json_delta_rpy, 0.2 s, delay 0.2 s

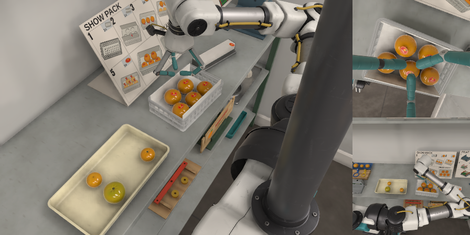R 459 -355 964, 12 -10 -99, -16 -98 8, 18, tips 0 -15 168, 13 8 168, -14 8 168. Base. Camera 15 230 1628, 39 -52 -76, -79 -61 1

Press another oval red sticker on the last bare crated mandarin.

{"arm": {"position": {"x": 1.4, "y": 5.3, "z": -19.1}, "rotation": {"roll": -1.3, "pitch": -1.1, "yaw": 1.3}, "grip": 0.08, "thumb": {"thumb_x": 0.0, "thumb_y": -2.5, "thumb_z": 0.0}, "index": {"index_x": 1.1, "index_y": 1.3, "index_z": -0.1}, "middle": {"middle_x": -0.8, "middle_y": 0.6, "middle_z": -0.1}}}
